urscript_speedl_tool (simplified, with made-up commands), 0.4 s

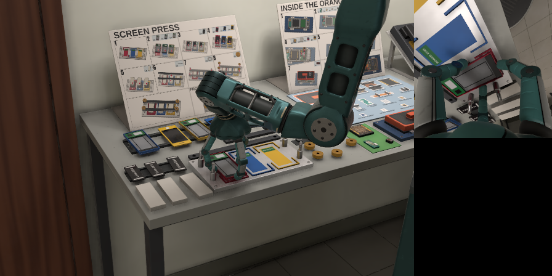R 62 706 1189, 2 100 -5, -56 -3 -83, 63, tips 0 -41 152, 33 19 152, -35 20 152. Base. Camera 1596, 0 46 89, 100 -1 0

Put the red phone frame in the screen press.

speedl(in_tool([0.000, 0.000, 0.004, 0.00, 0.00, 0.00]), a=5)
rq_move(171)
set_thumb([0.000, -0.004, 0.002])
set_index([0.010, 0.005, 0.006])
set_middle([-0.007, 0.005, 0.005])
set_base([0.000, 0.000, 0.000])
